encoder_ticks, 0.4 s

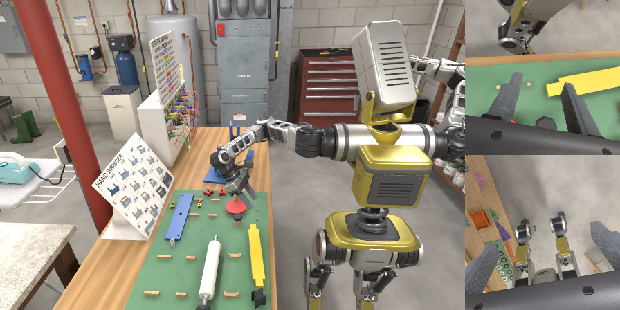R joints 123 27 -94 96 -60 97 -110, 395 -80 361, 0 0 -100, 0 -100 0, 110. L joints 77 25 106 121 71 98 105, 41 417 120, -16 -57 -81, -96 27 0, 47. Torso joints 422. Base. Camera -823 382 833, 86 10 -50, 10 -99 -4
3445,2359,973,3143,1368,3156,794,110,2919,2327,3259,3419,2860,3161,3247,47,422,0,0,2048

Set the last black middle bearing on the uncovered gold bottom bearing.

3445,2359,973,3143,1368,3156,794,110,2865,2508,3350,3406,2884,3156,3267,47,422,0,0,2048
